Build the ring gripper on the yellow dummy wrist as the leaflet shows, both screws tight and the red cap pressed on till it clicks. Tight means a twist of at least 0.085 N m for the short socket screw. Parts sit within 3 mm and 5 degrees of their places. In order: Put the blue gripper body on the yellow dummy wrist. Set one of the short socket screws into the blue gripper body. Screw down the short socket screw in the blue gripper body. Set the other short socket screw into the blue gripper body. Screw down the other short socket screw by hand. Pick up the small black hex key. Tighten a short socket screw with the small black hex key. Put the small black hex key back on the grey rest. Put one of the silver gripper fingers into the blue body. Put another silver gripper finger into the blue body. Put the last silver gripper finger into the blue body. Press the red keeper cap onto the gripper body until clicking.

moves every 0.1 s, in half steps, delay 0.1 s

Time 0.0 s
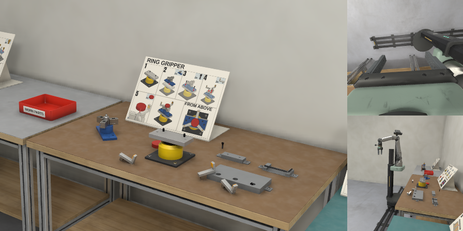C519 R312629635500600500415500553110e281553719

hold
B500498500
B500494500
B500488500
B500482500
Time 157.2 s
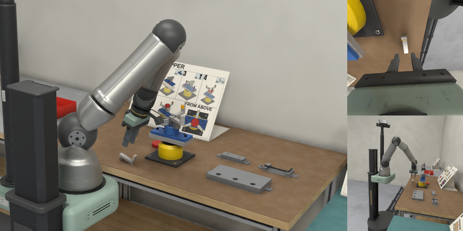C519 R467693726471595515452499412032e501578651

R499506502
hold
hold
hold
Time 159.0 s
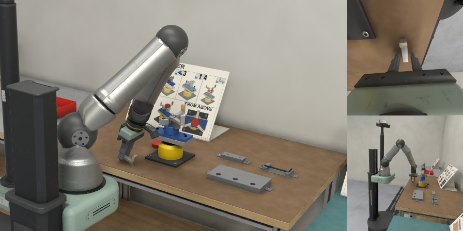C519 R464705728470594515454499411016e503583662

hold
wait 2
R504482501498506499500
R507466503494514501500
R516460505489532501500
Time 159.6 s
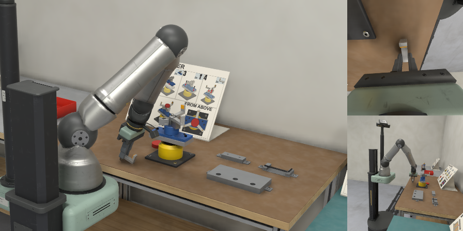C519 R464703728471595515450499413015e502581660

R525460510483550502500
R528456510480558502500e465468490
R528456510480562502500e462468493
R531456512480564502500
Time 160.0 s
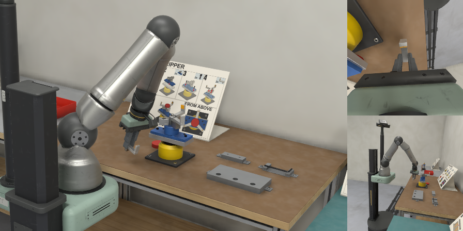C519 R469695730475596513426490434015e496575658

R531454512482564501500
R530454511482564501500
R530456511483564499500
R530456511483562499500
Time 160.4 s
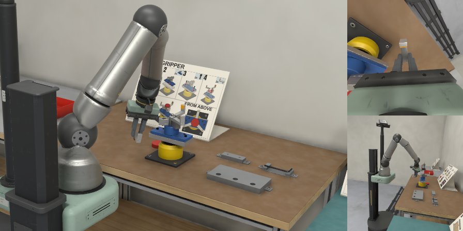C519 R476683732480597510403482486015e483566658

R530454511484564497500
R531456509486564499500
R531456512487564497500
R531456512487566497500
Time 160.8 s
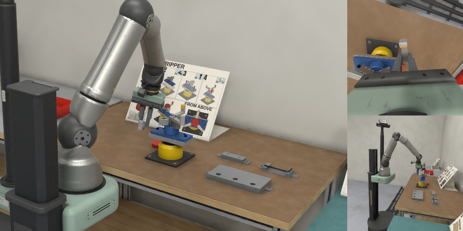C519 R482674735485599508406484529015e476563658

R530456511490566497500
R531458509491564495500
R530460511491564495500e488498506
R530464511491566495500
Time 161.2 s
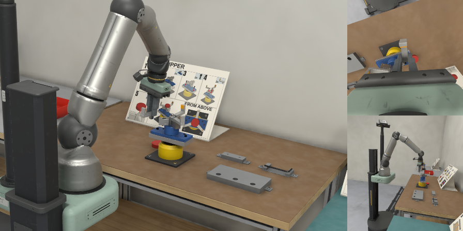C519 R489665737491599505432490572015e470561660

R532470511491566495500
R530478511492564494500
R528488510494562495500
R522506508497550495500
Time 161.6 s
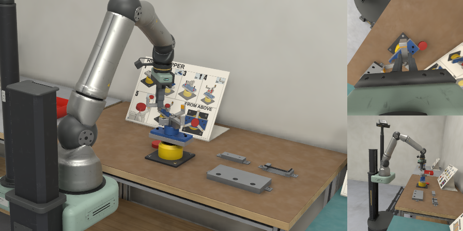C519 R496658739497600502475498597015e468561662

R516524505498536496500
R509528505500520497500
R504522501
R500512500
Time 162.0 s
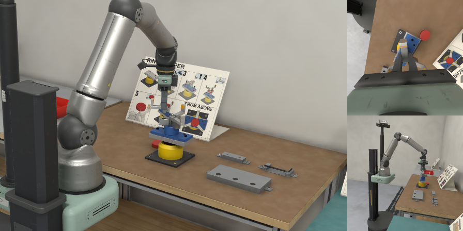C519 R499662741500600500504500600015e469562666

R500506500
hold
hold
R500500500
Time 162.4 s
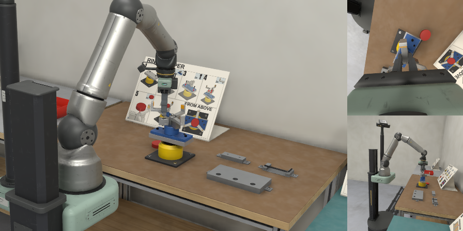C519 R500664741500600501504499600015e469563666

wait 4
R498502499
R498506499
R497510500499500502500
R497512500
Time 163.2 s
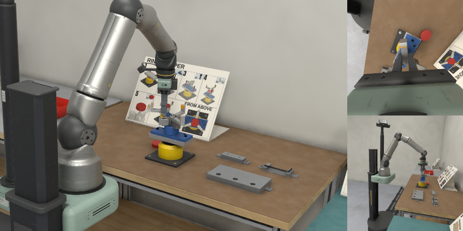C519 R499665741500600500504500600015e470563666

R498510499
R500510497
R500510500
R502510501
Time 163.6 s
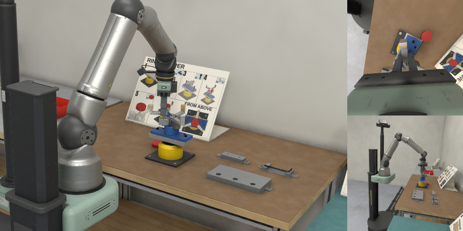C519 R499667741500600500504500600015e470564667

R500512500
R500512500
R500510500
R500508500
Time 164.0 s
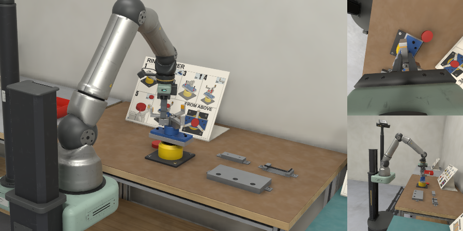C519 R499670741499600500504500600015e471564668

R500508500
R500508500
R500510500
R500500500
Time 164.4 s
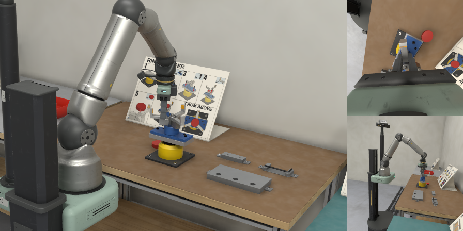C519 R499670741500600500504500600015e471564669

hold
hold
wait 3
R500500500500500500510
R500500500500500500509
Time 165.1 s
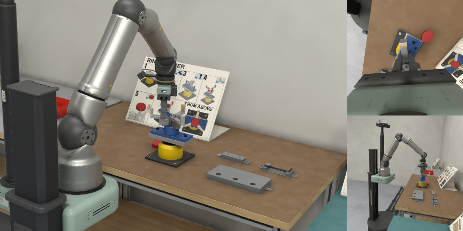C519 R499670741500600500504500600015e471564669

hold
hold
hold
hold
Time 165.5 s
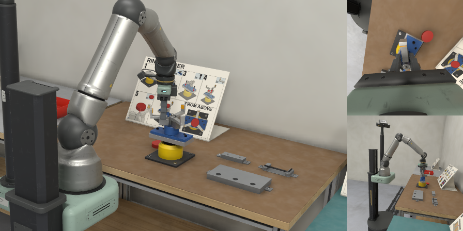C519 R499670741500600500504500600024e471564669

R500482500
R499462504498502499540
R493448525497514495540
R489450552496528492540
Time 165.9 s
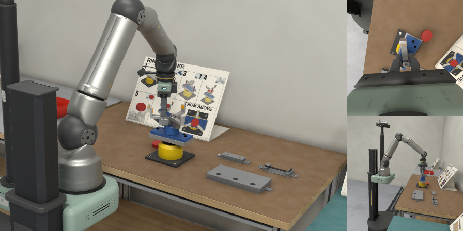C519 R499664742501600499506501600039e469563668

R484458580494540488518
R482474593494548485500
R482514593495548483500
R487554577497542485500
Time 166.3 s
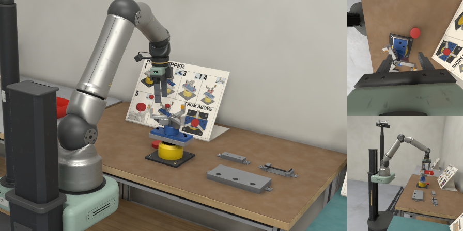C519 R496657757508600495532502595072e467567678

R493586551499528489500
R497604526501514493500
R501612508e515540538
R503610500
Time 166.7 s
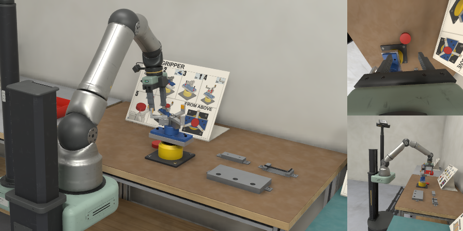C519 R494677769515598490553500585072e467581696

R503592497
R503570497
R501546498
R501528498
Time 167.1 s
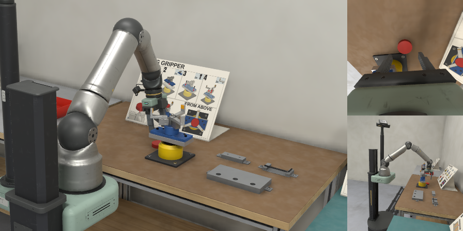C519 R494694769515598491553500585072e469586700

R500516500
R500508500
hold
hold
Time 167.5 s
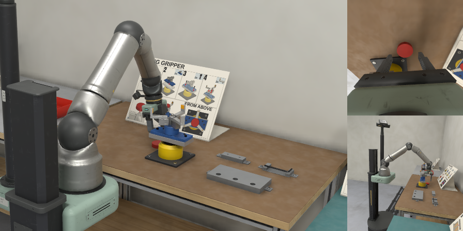C519 R494698769515598491553500585072e469588702

hold
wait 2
R503516500
R503532500
R504540498
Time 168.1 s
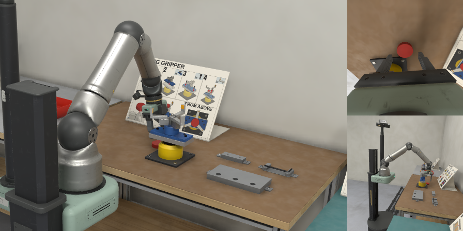C519 R495700769515598491553500585072e470590703

R505538497
R505528497
R501516498
R500508500
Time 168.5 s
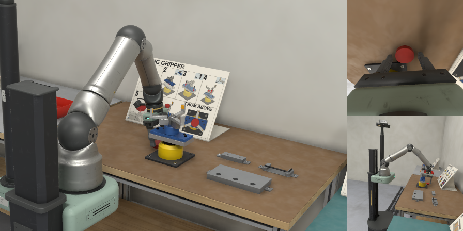C519 R496707768515598491553500585072e470592705

R500506500
hold
hold
R500500500500500500460
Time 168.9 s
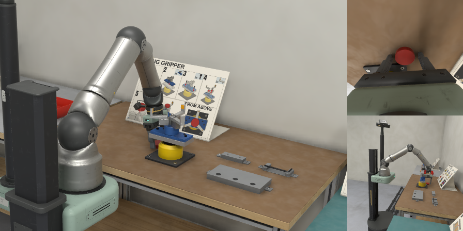C519 R496709768515598491553500585072e470593705

R500500500500500500460
R500500500500500500460
R502500501500500500490
R502498501500500500490
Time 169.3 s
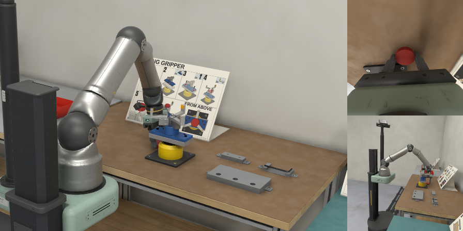C519 R496709768515598491553500585052e470593705

R501498498500500500490
hold
R500500500
hold
hold
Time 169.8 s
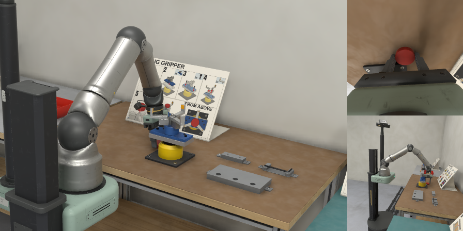C519 R496708768515598491553500585052e471593705

hold
R500482500
R500460500e503480484
R500434500e500468474
R501416498e494460469
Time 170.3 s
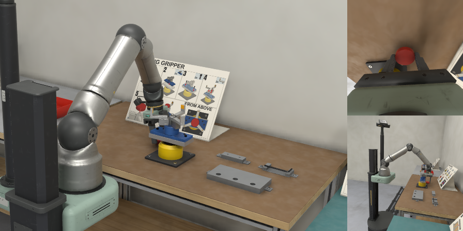C519 R496700768515598491553500585052e470589702

R501402496e490456464
R503398490500496500500
R508400481500490500500
R513404472499482502500
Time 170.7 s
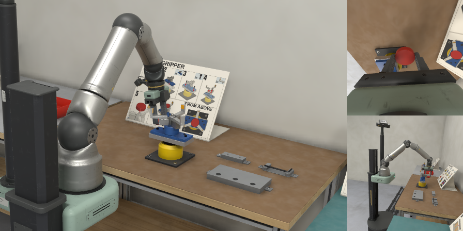C519 R496681766515598492551499586052e469581695

R522414454499474502500
R527428437499466502500
R532446425500460500500
R533464424500458500500
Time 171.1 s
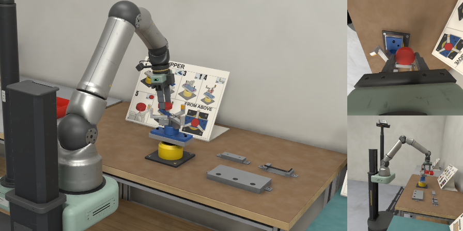C519 R502662753516599496526499596052e467567677

R528480433500464500500
R522492451498472499500
R514502470498484499500
R508506483500492500500
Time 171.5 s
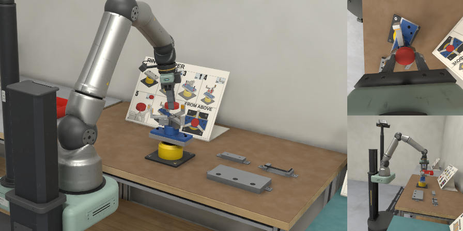C519 R507660742518598499506500600052e466562668

R503506493500496500500
R501504498
hold
hold
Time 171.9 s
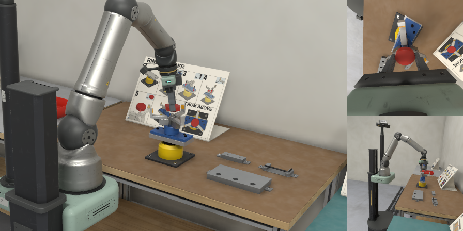C519 R508661740517598500503500600052e466562667

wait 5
R500504500
R498508499
R497510500
R497510500
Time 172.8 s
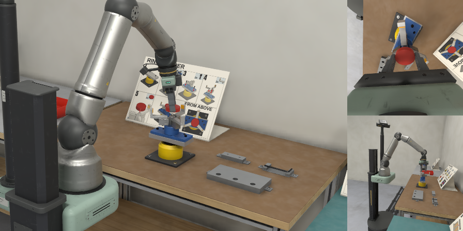C519 R508662740517598500503500600052e466562667

R500512500
R500512500
R500510500
R500510500
